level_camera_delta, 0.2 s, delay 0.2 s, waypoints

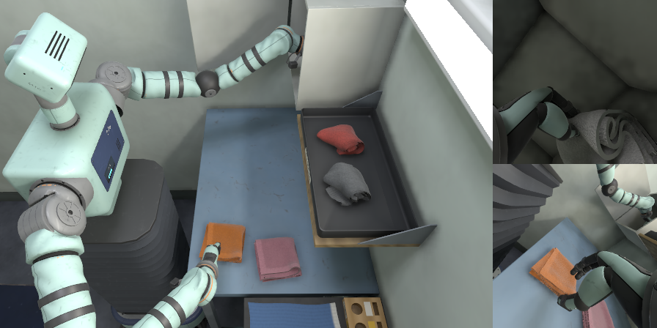R -125 970 413, 4 98 20, 19 -21 96, 40, tips 13 13 104, 17 65 105, 4 66 105. L 279 660 972, 56 83 2, -83 56 -3, 1, tips -1 -29 103, 18 -38 104, 3 -46 109. Base. Camera 1072, -2 77 63, 100 2 0

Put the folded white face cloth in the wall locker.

R500500500500499500501t500500500i500500500m500500500 L513522501500499497499t516471489i498513492m502517491
